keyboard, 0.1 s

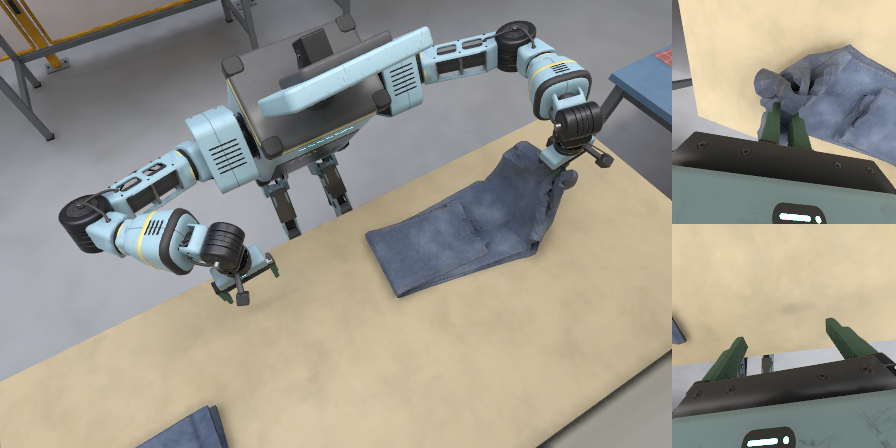R -223 884 369, 6 100 3, -86 6 -51, 110. L 542 843 655, 24 96 12, -84 27 -46, 11. Base. Camera 1058, -3 86 51, 100 3 0

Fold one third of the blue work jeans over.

L> a4 r5 s2 x4
